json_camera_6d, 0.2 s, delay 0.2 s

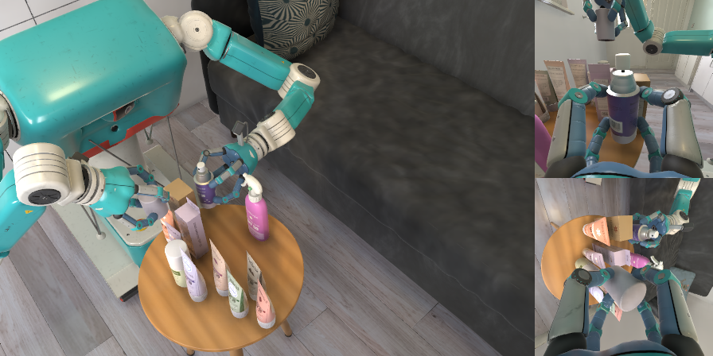R -202 40 861, 52 21 83, 85 -19 -49, 38, tips 0 -26 123, 25 0 122, 0 25 122, -26 0 123. L -125 15 1035, -68 59 -44, -57 -80 -20, 55, tips 0 33 123, 35 0 123, 0 -35 123, -34 0 123. Camera 1447, -5 -66 -75
{"right": {"position": [-0.202, 0.040, 0.861], "rotation": [-0.053, -0.961, 0.273, 0.853, -0.185, -0.487], "gripper": 0.038, "thumb": [0.000, -0.026, 0.123], "index": [0.025, 0.000, 0.122], "middle": [0.000, 0.025, 0.122], "ring": [-0.026, 0.000, 0.123]}, "left": {"position": [-0.125, 0.015, 1.035], "rotation": [0.465, -0.113, -0.878, -0.566, -0.801, -0.196], "gripper": 0.055, "thumb": [0.000, 0.033, 0.123], "index": [0.035, 0.000, 0.123], "middle": [0.000, -0.035, 0.123], "ring": [-0.034, 0.000, 0.123]}}

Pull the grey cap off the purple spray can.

{"right": {"position": [-0.215, 0.135, 0.866], "rotation": [-0.084, -0.960, 0.268, 0.859, -0.206, -0.468], "gripper": 0.024, "thumb": [0.000, -0.008, 0.116], "index": [0.005, -0.001, 0.113], "middle": [-0.001, 0.004, 0.113], "ring": [-0.003, -0.001, 0.112]}, "left": {"position": [-0.127, 0.037, 1.059], "rotation": [0.478, -0.124, -0.870, -0.579, -0.789, -0.205], "gripper": 0.040, "thumb": [0.000, 0.021, 0.119], "index": [0.016, 0.000, 0.118], "middle": [0.002, -0.017, 0.118], "ring": [-0.016, 0.000, 0.118]}}
